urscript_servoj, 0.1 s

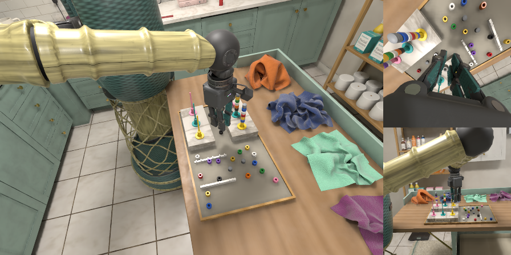R joints 113 14 74 110 107 73 69, 581 150 940, 1 1 -100, 37 -93 -1, 14. Torso joints 564. Camera 933 -65 1383, -63 21 -75, 43 90 -11
servoj([1.9642, 0.2484, 1.2867, 1.9252, 1.8722, 1.2716, 1.1997])
rq_move(223)
set_torso([0.564])

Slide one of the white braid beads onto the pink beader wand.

servoj([2.0127, 0.2621, 1.3203, 1.9997, 1.9114, 1.2904, 1.3180])
rq_move(255)
